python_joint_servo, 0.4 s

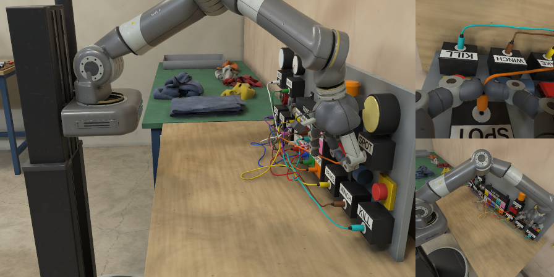R joints 10 55 -49 75 39 82 171, 663 -365 201, 29 14 -95, -13 99 11, 0, tips 0 -14 158, 30 95 176, 0 9 160, -30 105 172. Torso joints 797. Base. Camera 290 -1255 573, 6 95 -32, 100 -7 -1
arm.servo_j([0.168, 0.966, -0.863, 1.310, 0.678, 1.423, 2.980])
arm.gripper.move(0.000)
arm.move_thumb(0.000, -0.014, 0.158)
arm.move_index(0.030, 0.095, 0.176)
arm.move_middle(0.000, 0.009, 0.160)
arm.move_ring(-0.030, 0.105, 0.172)
torso.move(0.797)
base.move(0.000, 0.000, 0.000)

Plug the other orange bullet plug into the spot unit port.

arm.servo_j([0.148, 1.004, -0.910, 1.254, 0.698, 1.474, 2.990])
arm.move_thumb(0.000, -0.005, 0.152)
arm.move_middle(0.000, -0.006, 0.150)
arm.move_ring(-0.030, 0.108, 0.170)
torso.move(0.798)
base.move(0.000, 0.000, -0.001)
